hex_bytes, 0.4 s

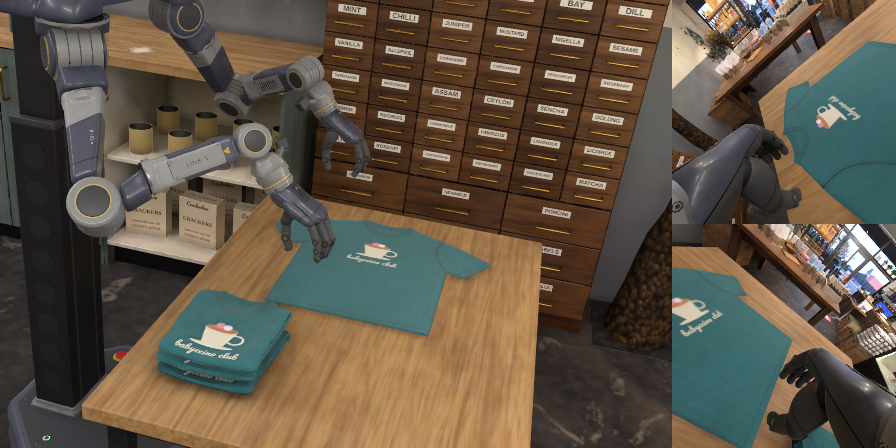R 5 722 1348, 0 100 0, 97 0 -26, 49, tips 15 15 124, 21 79 126, 4 79 125, -12 80 122, -27 82 109. L 78 702 1723, -1 100 0, -96 -1 26, 50, tips 15 -15 124, 21 -80 126, 4 -80 125, -12 -80 122, -27 -82 109. Base. Camera 1642, 4 44 90, 100 -9 0

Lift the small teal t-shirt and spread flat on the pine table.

7FD871A1080E7FF7FE79E8008008008008008008008008008008008008008008008586B9A82800800800797800800800800800800800800800800800800800800800800800800
